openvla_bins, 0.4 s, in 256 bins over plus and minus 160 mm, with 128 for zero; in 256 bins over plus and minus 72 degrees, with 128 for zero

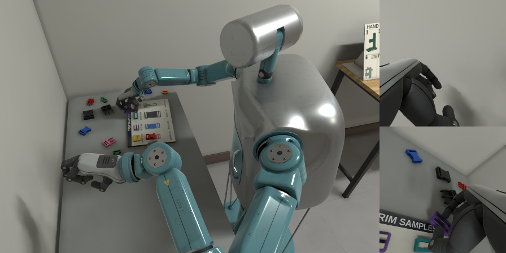R -279 -69 1282, -2 73 68, -96 -20 19, 10, tips 18 29 107, 18 64 108, 6 44 64. L -256 133 660, -59 60 54, 81 43 40, 23, tips 17 -20 106, 17 -73 107, 7 -43 74. Base. Camera 852, 2 -74 -67

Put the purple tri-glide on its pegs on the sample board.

157 169 92 129 100 103 0 128 128 128 128 128 128 128 129 128 128 128 128 128 128 128 62 128 128 128 128 128 128 128 128 128 128 128 128
